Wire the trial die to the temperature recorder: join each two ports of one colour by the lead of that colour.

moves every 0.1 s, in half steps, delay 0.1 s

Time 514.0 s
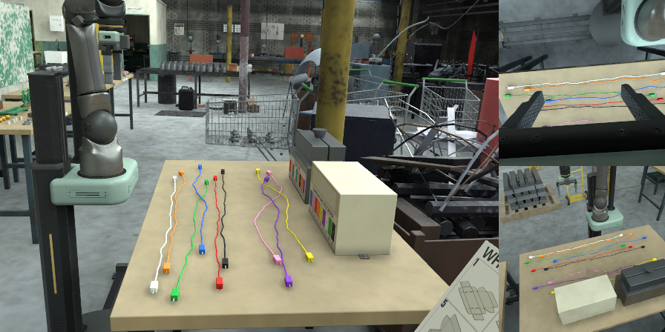C516 R407532564500600500492500600110e360483640

hold
B500496500
B500484500
B500469500
B500456500
B500448499
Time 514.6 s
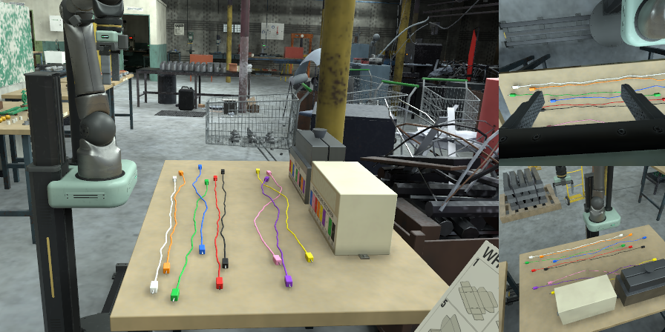C516 R408532552500600500492500600110e361483628

B500444499
B500444500
B500449500
B500458500
B500470500
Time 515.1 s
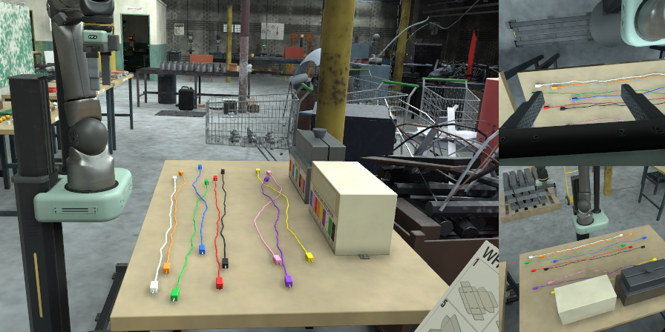C516 R410532523500600500492500600110e363483599

B500485500
hold
hold
hold
hold
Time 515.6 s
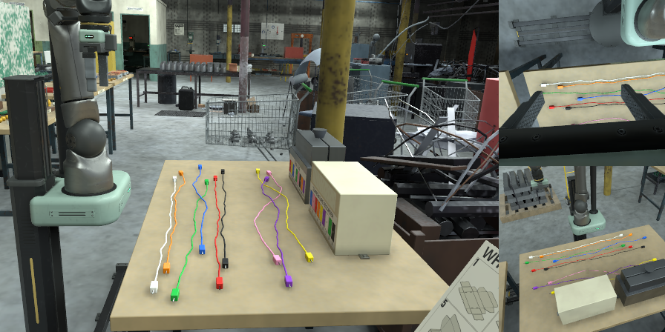C516 R411532519500600500492500600110e363483596

hold
R512506499500500500460
R529512499500502500460
R553524496499506498460
R573534495501512496460
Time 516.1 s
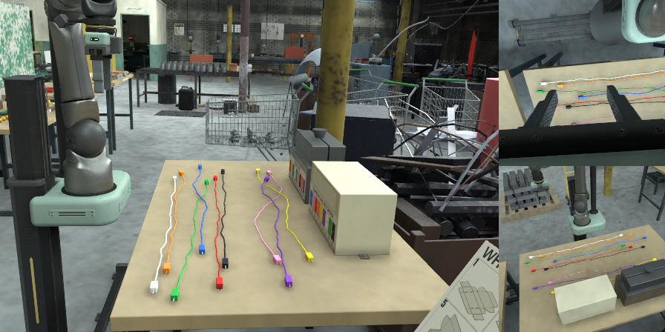C516 R417535519501600500495500600055e366483594

R594544494500522494473
R606548492500532492500
R610550493499536490500
R612550493497536488500
R612550493497538488500
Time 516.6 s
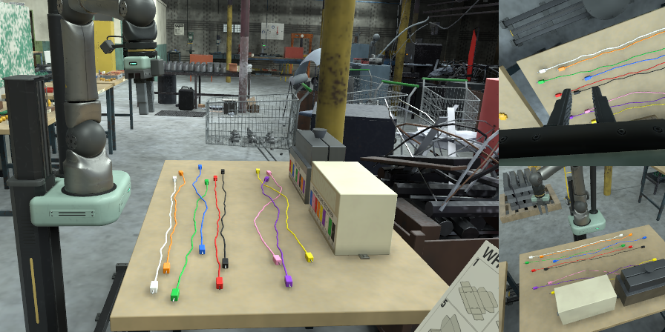C516 R446548517508600498523500597028e380482585

R610550493497538488500
R610550491495536491500
R611550491493536489500
R612552493493538489500
R608554494493538489500
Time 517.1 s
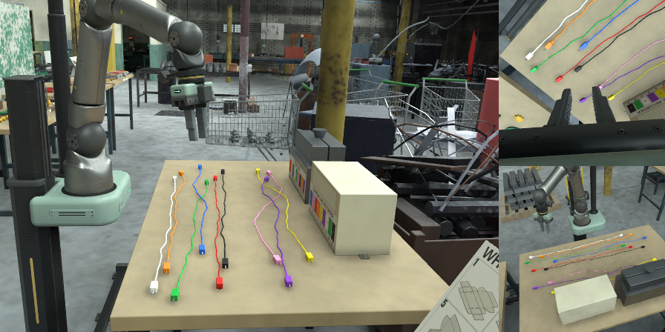C516 R476562515514598490556500583028e399486576

R608556492494536491500
R605558491494536491500
R603562491492536492500
R602564493490536492500
R599566492490536492500
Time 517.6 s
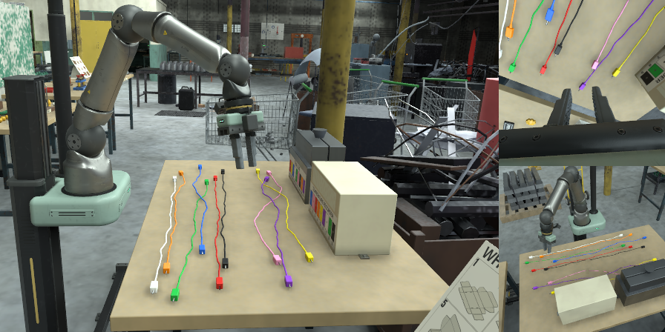C516 R505579513515596478581500558028e423496572

R595570493490536492500
R587578493490536494500
R581586493491536496500
R573590493491534496500
R567588495491528496500
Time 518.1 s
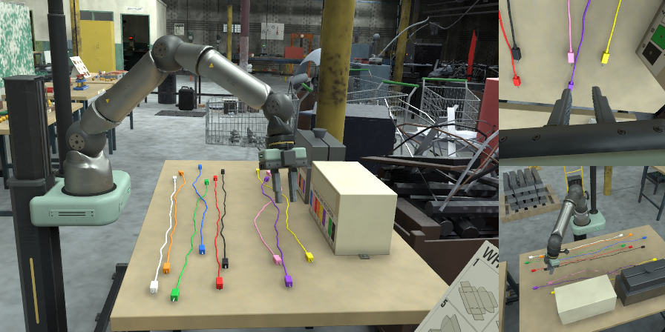C516 R528602511509593466596501528028e449517574

R555574496493518498500
R544560494496510499500
R530540496498504499500
R518526499
hold
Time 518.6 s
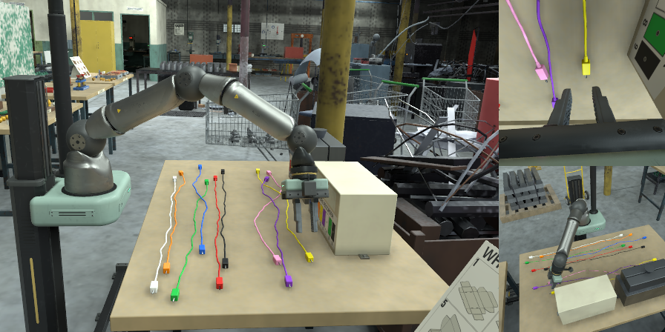C516 R539617510507592462598500518028e460533573

hold
hold
R500500500
R502502499
R505510497500502500500
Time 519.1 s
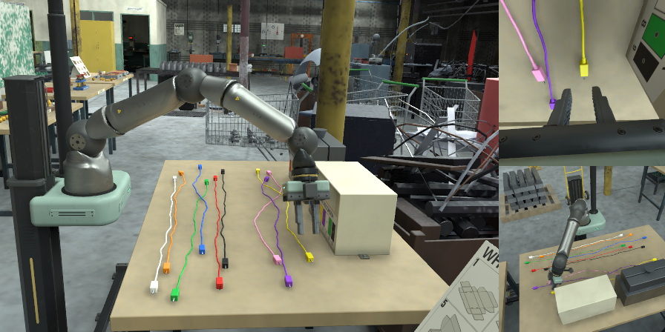C516 R540617510507592462598500518028e460534573

R507520496
R507536496500504500500
R504550499500504500500
R502552499
R500542500
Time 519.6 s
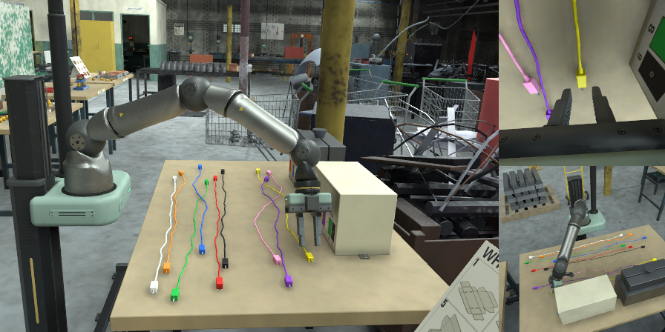C516 R541627509506592461599500516028e463541572

R500528500
R500518500
hold
hold
R500500500500502500472
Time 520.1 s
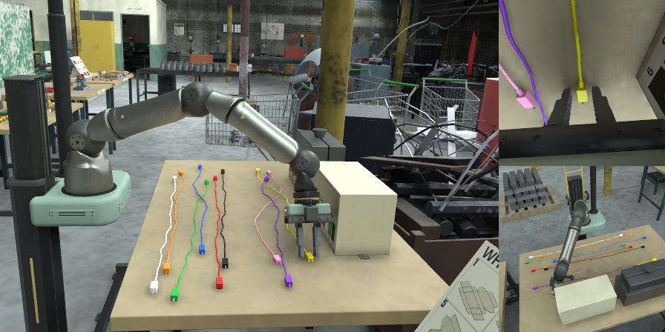C516 R541632509506592461599500516028e464543572

hold
hold
hold
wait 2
R501486502
R499470504500496500500
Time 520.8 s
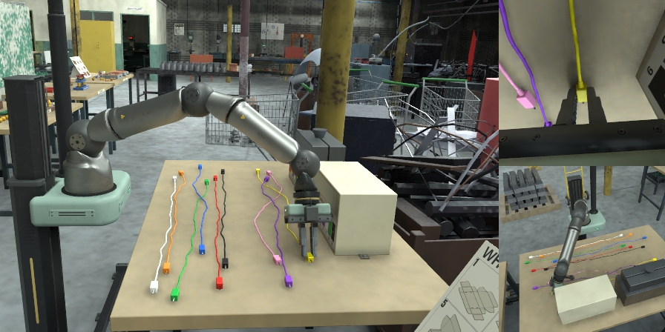C516 R541631510505592461599500515013e464542572

R500450508500484500500
R499438513500470500500
R498440523500456500500
R496450538500450500500
R493464552500448500500
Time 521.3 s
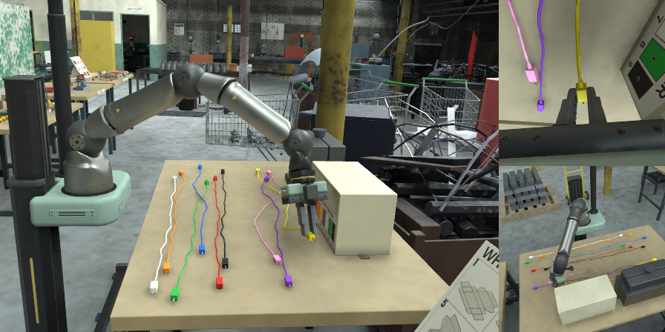C516 R541616515518592465589500545013e456526574

R491474560500446500500
R492484564502446501500
R493490566502446501500
R492494564500446500500
R491496567500446500500
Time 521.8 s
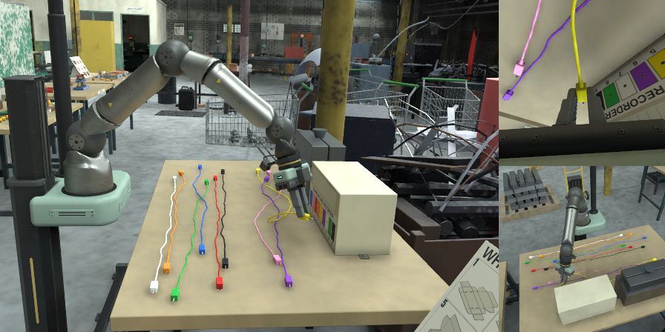C516 R538612533533592478554500584013e445513572

R491500569502446499500
R495502566502446499500
R496504563500448500500
R500510560500450500500
R510526545500458500500
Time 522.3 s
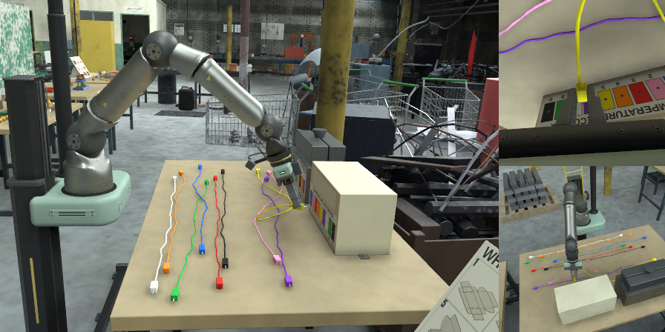C516 R537613551539592497507500600013e439509565

R519538526500470500500
R520534513502484499500
R514524505
R506512500500500500500
hold
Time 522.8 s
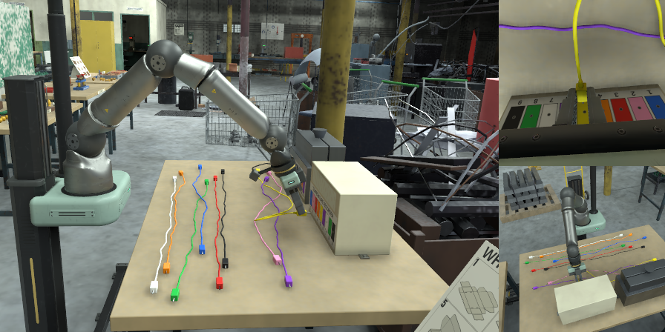C516 R541620555539592503492500600013e443515561

R500500500
hold
hold
R508500500
R518500499
R523500500
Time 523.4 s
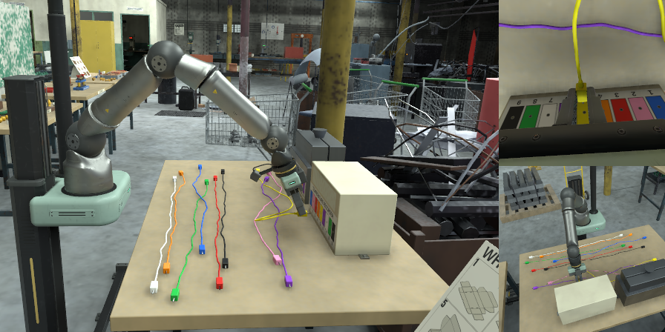C516 R542620555539592503492500600013e445517561

R521498503
R517498502
R513500501
R511500501
R511500501
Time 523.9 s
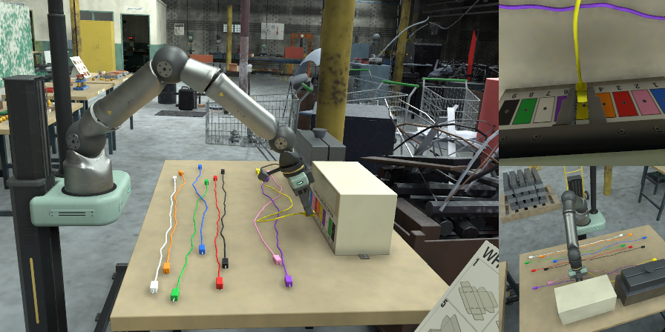C516 R547620555539592503492500600013e447519562

R513500501
R515500502
R519500501
R521500501
R521500501e512516497
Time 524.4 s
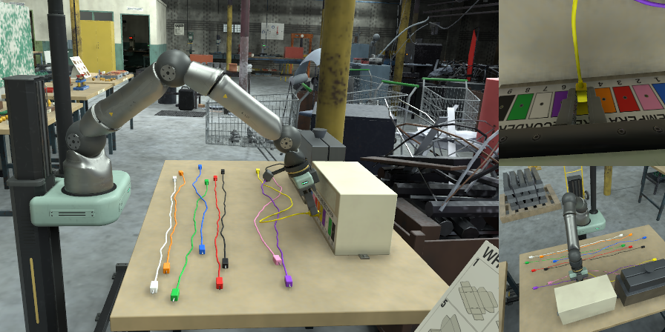C516 R551620556538592504492500600013e450522562

R523500500e510514497
R516500500499500498500e508510500
Re506508500
hold
hold
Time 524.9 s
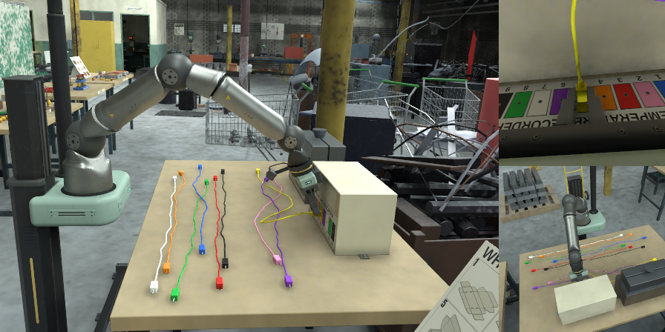C516 R552620556537593504492499600013e451524562

R508502500
R499502498
R498502499
hold
hold
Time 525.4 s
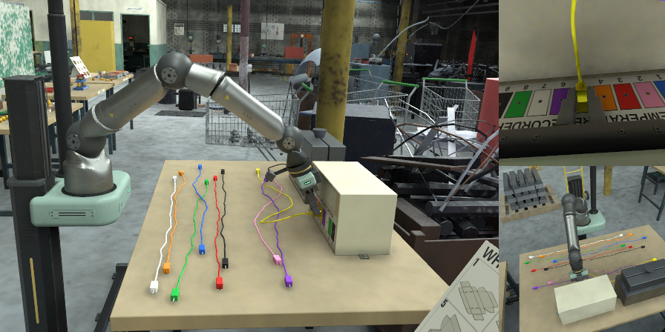C516 R552620556539592503492500600013e450523561

R498500499501500502510
R498500499501500502509
hold
hold
R498494501
R494480500
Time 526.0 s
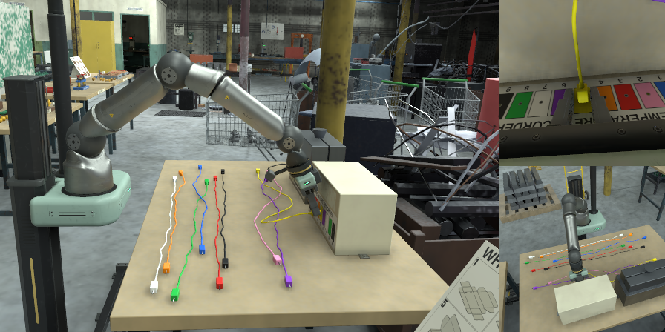C516 R551620556538592504492500600022e449522561

R485464492500506500505
R475448478500516500500
R470450456500528500500
R470470434500542500500
R475488422500552500500
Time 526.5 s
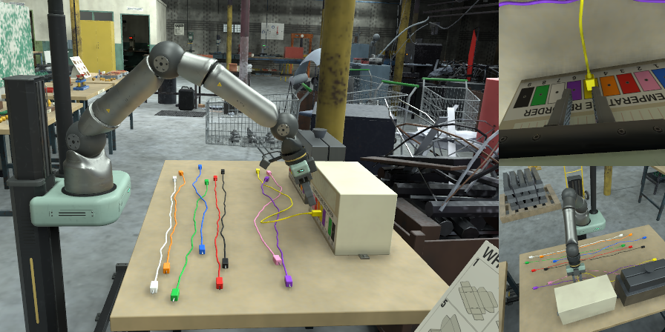C516 R545609548539592497508500600027e443514564

R476494419498554501500
R478496417498552501500
R480498416500552500500
R477502415500554500500
R478504417498552501500
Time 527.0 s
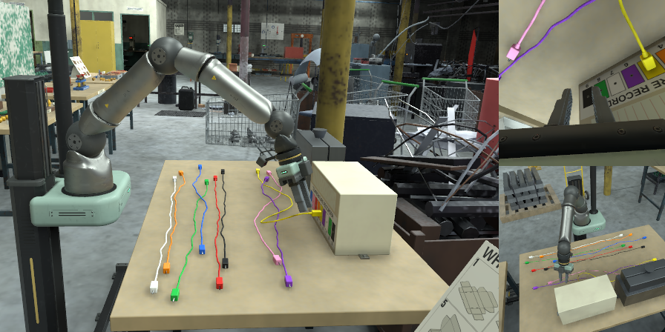C516 R539608525532592479556499583027e445514567

R478506417498552501500
R478508417500552500500
R476512417500554500500
R476516419500554500500
R477522423500552500500
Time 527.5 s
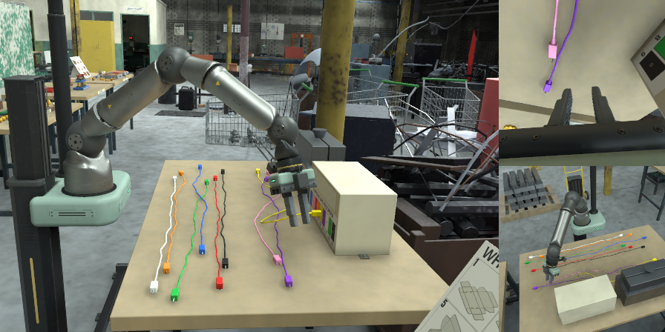C516 R532610502517592465590500544027e452523566

R476528426498550501500
R478532431498544501500
R479532437500534500500
R482526449500520500500
R489518466500508500500
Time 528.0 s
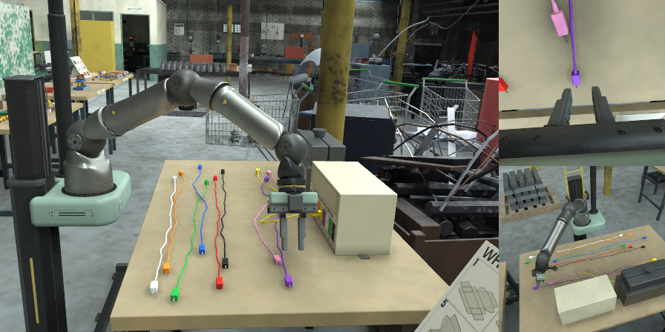C516 R526618483502592461600500505027e457537558

R495510483
hold
hold
R500500500
hold
R500504500
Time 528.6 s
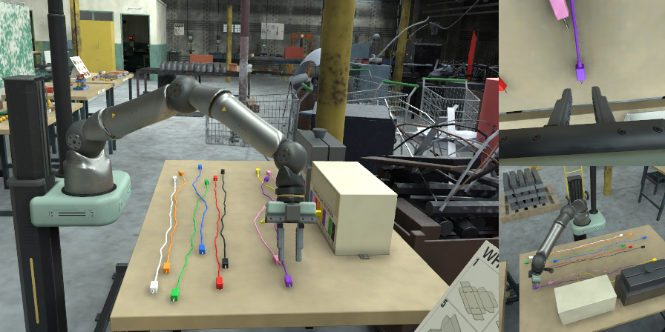C516 R525620480501592461600500503027e457538556

R499512498
R499524498
R500538500500498500500
R500542500
R500538500
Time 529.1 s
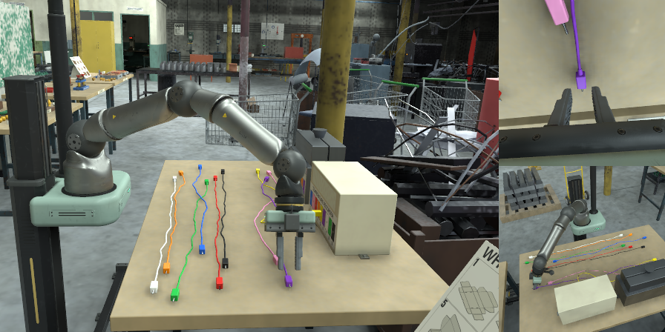C516 R525628479501592461600500504027e459542556

R498528501
R500516500
R500508500
R500504500
hold
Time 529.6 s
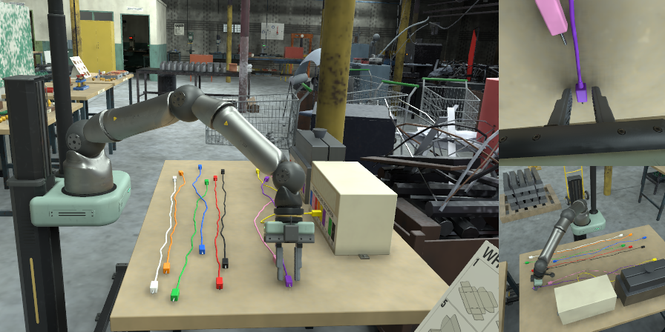C516 R525632479501592461600500504027e459544555

R500500500500500500472
hold
hold
hold
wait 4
R501488502
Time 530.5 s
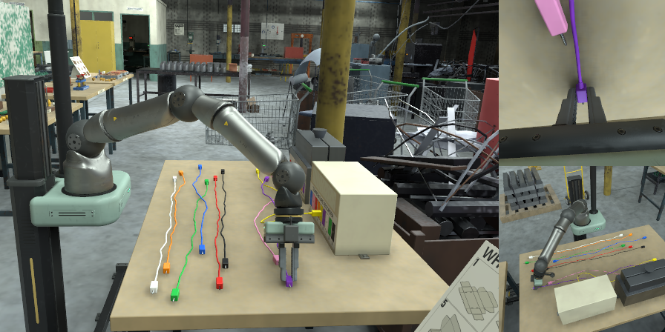C516 R525632479501592461600500504013e459544555

R502470506500498500500
R503446512500486500500
R506430521500474500500
R509436541500462500500
R515454562500452500500
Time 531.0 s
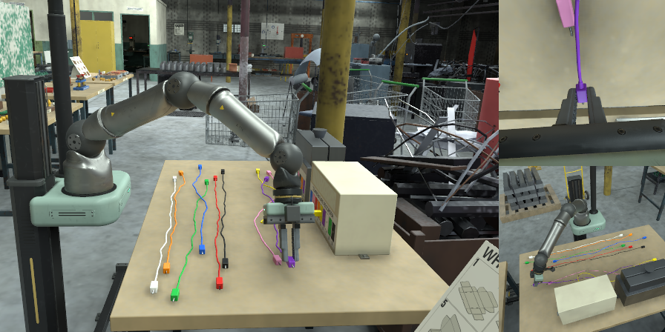C516 R526618485509592462597500523013e454531559

R518468574500448500500
R517478578500448500500
R517486580500448500500
R517490580502448499500
R517494580502448501500e471470493
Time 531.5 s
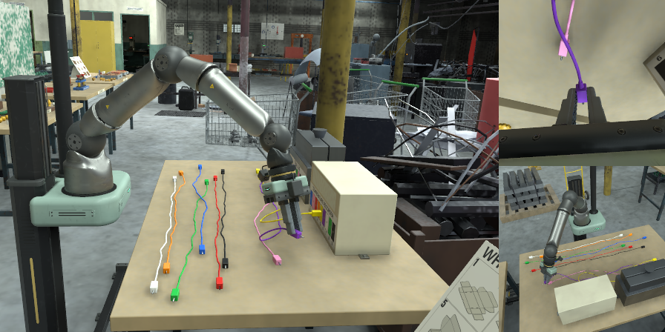C516 R531612506526592471574500567013e446517563

R517496580500448500500e473474491
R518496582500448500500
R518498582502448499500
R520500582502448499500
R521502579500448500500
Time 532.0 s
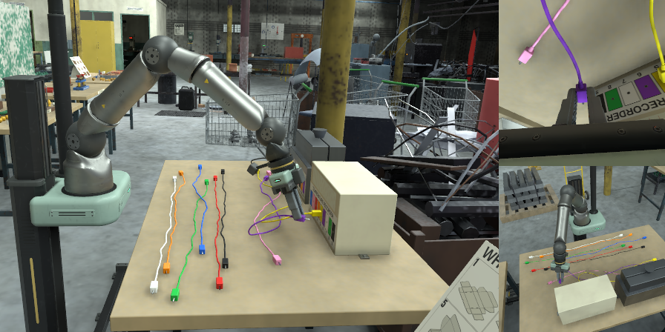C516 R536612529537592488532500595013e440512561

R521506577500448500500
R523512572500452500500
R527524555500464500500
R529536538502478501500
R524534519502488499500
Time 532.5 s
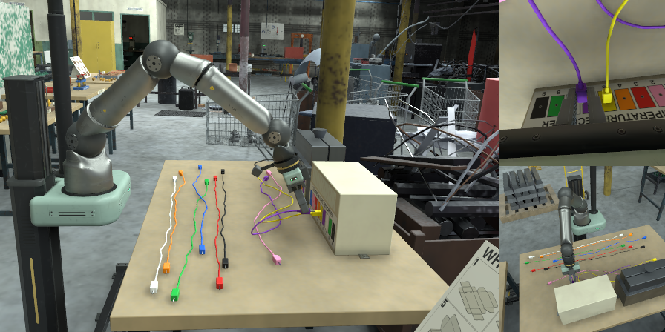C516 R543617547538592503494500600013e443517557

R514524505
R506512500500500500500
hold
hold
hold
hold
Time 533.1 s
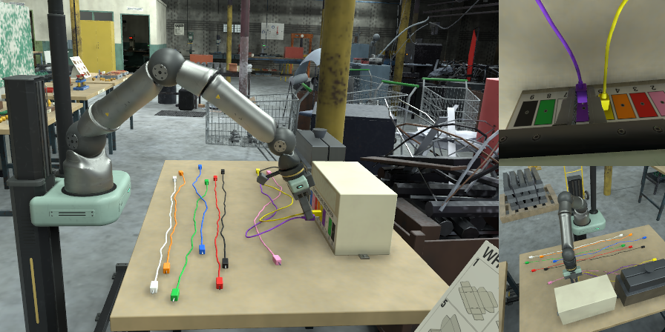C516 R545620547539592503492500600013e445520556

R508502500
R515502502
R517502502
R515498500
R515500500
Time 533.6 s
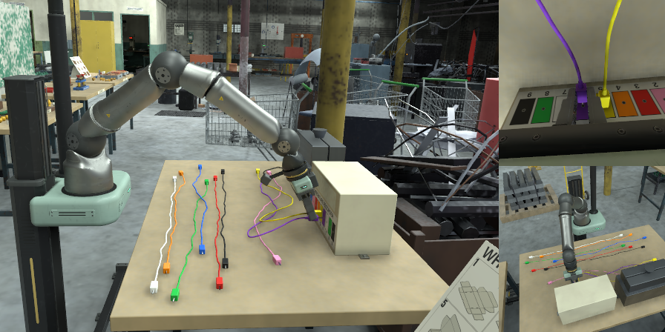C516 R549620547539592503492500600013e448523556

R515500502
R517500502
R521500501
R521502501
R523502502
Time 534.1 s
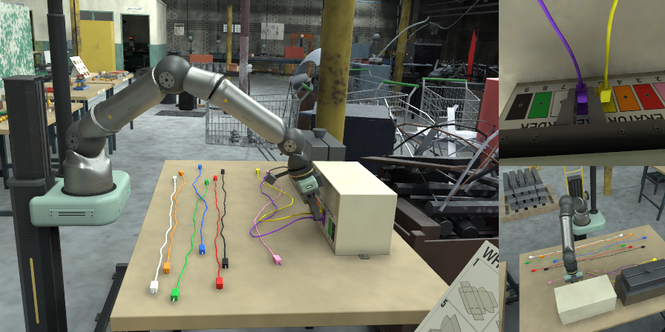C516 R552620548537593504492499600014e450526557

R517502502
hold
hold
R506502500
R498502501
R496502499499500498500
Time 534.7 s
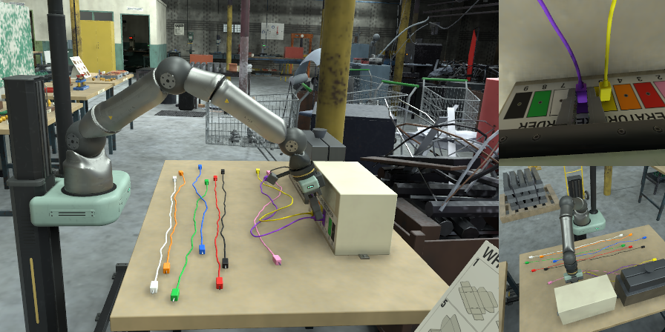C516 R552620548538592503492500600013e450525557

hold
hold
R496500501501500502510
R496500501501500502509
hold
hold
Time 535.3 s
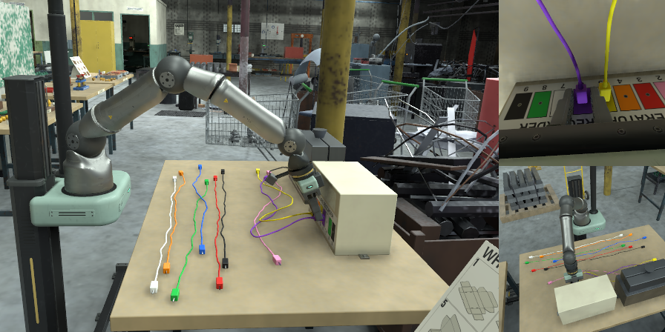C516 R552620548538592503492500600022e450525557

R499494498
R498482499
R489466497500506500505
R477450492500516500500
R468450480500528500500
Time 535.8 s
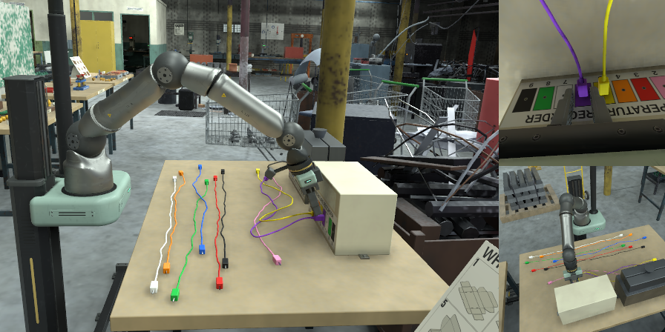C516 R549613547538592501498500600027e446519559

R463466462500540500500
R463484448500548500500
R464492443500550500500
R464496443498552501500
R466500443498552501500
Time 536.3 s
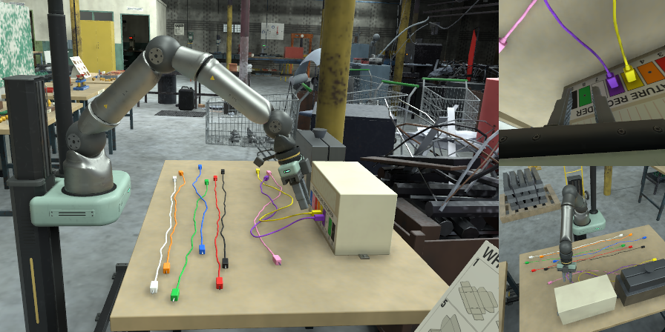C516 R539608533535592484542500591027e442511566

R466504443500550500500
R466506441500550500500
R464510443500550500500
R465518445500550500500
R465524447498550501500
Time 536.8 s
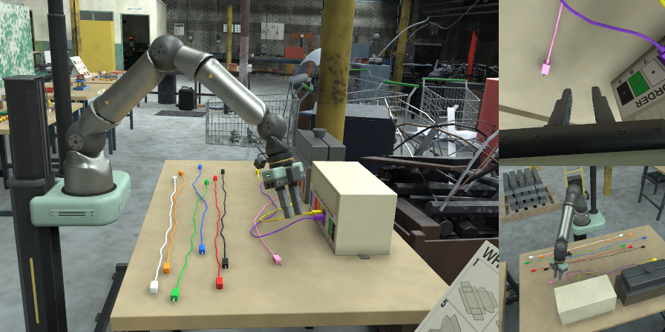C516 R529610517524592470579499561027e444513571

R469528452498548501500
R471532460500542500500
R474532464500534500500e519522495
R478528471500524500500e514518490
R484520479
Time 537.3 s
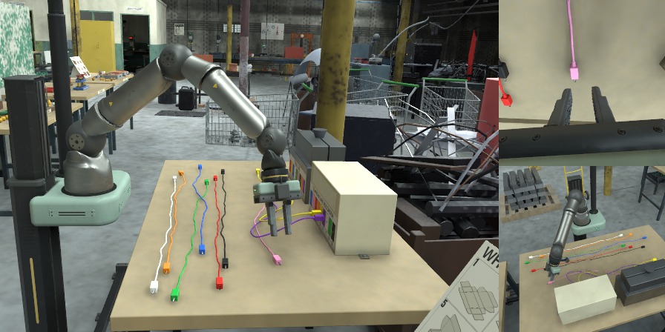C516 R521618506511592463596499528027e450518572

R491512488498504501500
R497504495
hold
hold
R500508500
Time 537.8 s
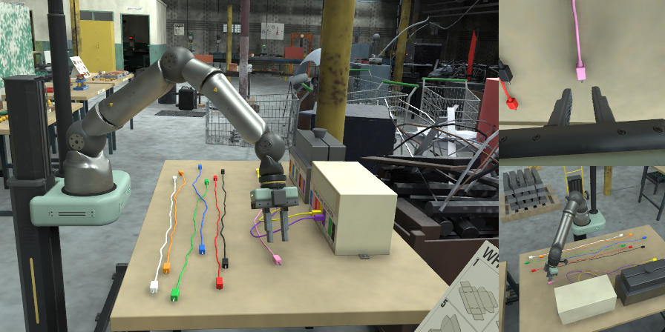C516 R520620505511592462596500526027e451519572

R502518501
R502532499502502501500
R500542500
R500540500500502500500
R501532502
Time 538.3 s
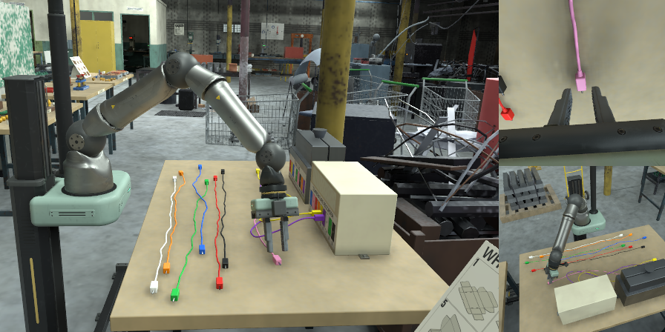C516 R520629505510592463597500525027e454524571

R500522500
R498514501
hold
R500502500
R499500498500500500472
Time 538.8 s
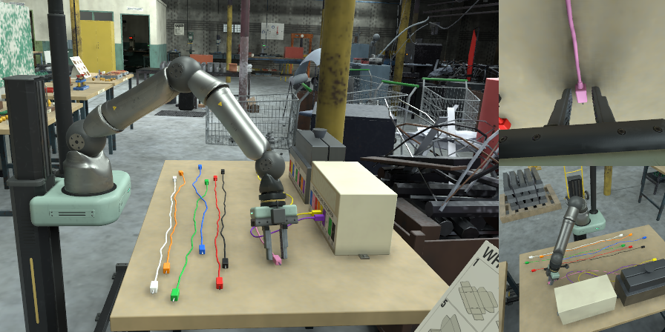C516 R520632505510592462597500525027e455526571

R500500500
hold
hold
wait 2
R501486504
R502468508500498500500
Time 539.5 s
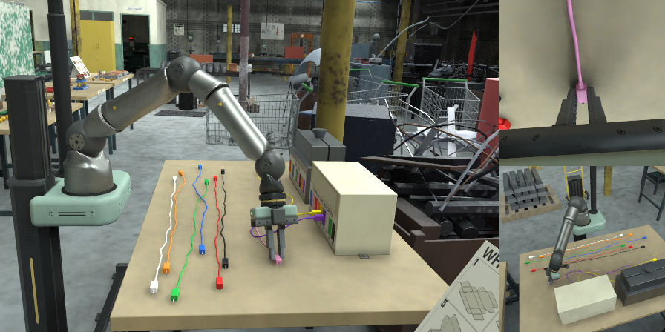C516 R520631505510592462597500525013e455525571

R504442515500488500500
R508426529500476500500
R513434557500464500500
R520456584500452500500
R523472595500448500500
